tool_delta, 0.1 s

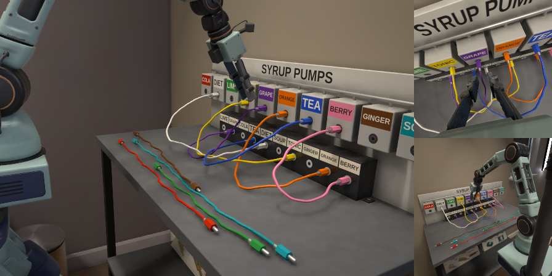R 119 151 1044, 44 87 24, 48 0 -88, 27. Base. Camera 1221, 1 27 96, 100 -2 0

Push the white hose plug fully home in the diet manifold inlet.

R495535523500500500500
